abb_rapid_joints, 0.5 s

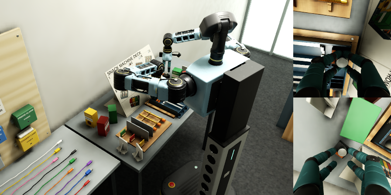R joints 96 29 -110 75 99 -74 -90, 556 -158 886, 0 0 -100, -70 71 0, 26, tips 19 -21 131, 19 21 131, -19 21 131, -19 -21 131. L joints 86 32 -103 111 -99 77 101, 399 73 854, 0 0 -100, 93 36 0, 0, tips 19 8 130, 19 -8 130, -19 -8 130, -19 8 130. Torso joints 681. Base. Camera -635 978 1948, 61 -49 -63, -62 -78 1
T_ROB_R: MoveAbsJ [95.7,28.6,-110.3,75.4,99.4,-74.3,-90.2], vmax, fine, tool0;
T_ROB_R: g_MoveTo 26.0;
T_ROB_R: Set_thumb [18.6,-21.1,131.0];
T_ROB_R: Set_index [18.6,21.0,131.3];
T_ROB_R: Set_middle [-18.6,21.1,130.8];
T_ROB_R: Set_ring [-18.6,-21.0,130.9];
T_ROB_L: MoveAbsJ [86.4,32.2,-103.1,110.9,-98.5,77.2,101.1], vmax, fine, tool0;
T_ROB_L: g_MoveTo 0.0;
T_ROB_L: Set_thumb [18.8,8.4,130.1];
T_ROB_L: Set_index [18.6,-7.7,130.4];
T_ROB_L: Set_middle [-18.6,-7.9,130.3];
T_ROB_L: Set_ring [-18.6,7.6,130.5];
Set_torso [681.2];
Set_base [0.0,0.0,0.0];

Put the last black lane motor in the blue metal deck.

T_ROB_R: MoveAbsJ [95.7,28.6,-110.3,75.3,99.4,-74.3,-90.2], vmax, fine, tool0;
T_ROB_R: g_MoveTo 26.1;
T_ROB_R: Set_index [18.6,21.1,131.2];
T_ROB_R: Set_middle [-18.6,21.2,130.8];
T_ROB_R: Set_ring [-18.6,-21.1,130.9];
T_ROB_L: MoveAbsJ [86.6,32.1,-102.9,110.8,-98.3,77.3,101.0], vmax, fine, tool0;
T_ROB_L: g_MoveTo 13.9;
T_ROB_L: Set_thumb [18.8,15.5,131.0];
T_ROB_L: Set_index [18.6,-15.5,130.9];
T_ROB_L: Set_middle [-18.6,-15.6,130.8];
T_ROB_L: Set_ring [-18.6,15.4,131.0];
Set_base [-0.1,0.0,0.0];
